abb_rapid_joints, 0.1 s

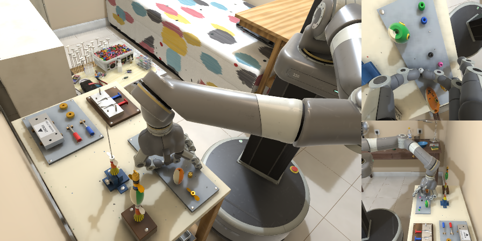R joints -25 93 -83 98 54 105 113, 539 -231 20, -13 1 -99, -77 63 11, 4, tips 0 -16 158, 30 95 176, 0 11 160, -30 95 176. Torso joints 759. Base. Camera 888 0 623, -62 -34 -71, -56 82 9
MoveAbsJ [-25.1,93.1,-83.2,98.2,54.1,104.8,113.5], vmax, fine, tool0;
g_MoveTo 4.2;
Set_thumb [0.0,-16.4,157.6];
Set_index [30.3,95.3,176.3];
Set_middle [0.0,11.2,160.3];
Set_ring [-30.3,94.7,176.4];
Set_torso [759.2];
Set_base [0.0,0.0,0.0];

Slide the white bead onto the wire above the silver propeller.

MoveAbsJ [-25.2,93.7,-82.9,98.1,55.2,104.2,113.7], vmax, fine, tool0;
g_MoveTo 0.0;
Set_thumb [0.0,-10.6,154.3];
Set_index [30.3,94.9,176.5];
Set_middle [0.0,2.2,154.9];
Set_ring [-30.3,95.2,176.2];
